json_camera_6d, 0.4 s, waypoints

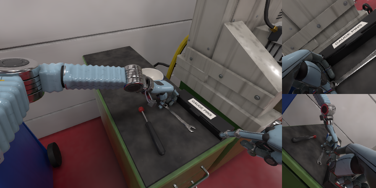R 290 156 360, 3 67 74, -54 -62 57, 0, tips 34 119 86, 32 167 127, 6 63 69, -9 58 63, -21 58 57. L 109 44 629, -3 76 65, -82 35 -45, 36, tips 16 -63 127, 26 -115 127, 7 -115 127, -9 -63 71, -21 -60 63. Camera 464, 0 -75 -66
{"right": {"position": [0.290, 0.156, 0.360], "rotation": [-0.843, 0.414, -0.344, -0.538, -0.618, 0.574], "gripper": 0.000, "thumb": [0.034, 0.119, 0.086], "index": [0.032, 0.167, 0.127], "middle": [0.006, 0.063, 0.069], "ring": [-0.009, 0.058, 0.063], "little": [-0.021, 0.058, 0.057]}, "left": {"position": [0.109, 0.044, 0.629], "rotation": [0.572, 0.543, -0.614, -0.819, 0.350, -0.454], "gripper": 0.036, "thumb": [0.016, -0.063, 0.127], "index": [0.026, -0.115, 0.127], "middle": [0.007, -0.115, 0.127], "ring": [-0.009, -0.063, 0.071], "little": [-0.021, -0.060, 0.063]}}

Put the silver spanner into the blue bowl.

{"right": {"position": [0.289, 0.156, 0.360], "rotation": [-0.843, 0.414, -0.344, -0.538, -0.618, 0.574], "gripper": 0.000, "thumb": [0.034, 0.119, 0.086], "index": [0.032, 0.166, 0.128], "middle": [0.006, 0.062, 0.069], "ring": [-0.010, 0.058, 0.063], "little": [-0.021, 0.058, 0.057]}, "left": {"position": [0.108, 0.047, 0.632], "rotation": [0.574, 0.541, -0.614, -0.818, 0.352, -0.455], "gripper": 0.031, "thumb": [0.016, -0.066, 0.126], "index": [0.026, -0.109, 0.128], "middle": [0.007, -0.110, 0.127], "ring": [-0.009, -0.063, 0.072], "little": [-0.020, -0.060, 0.062]}}
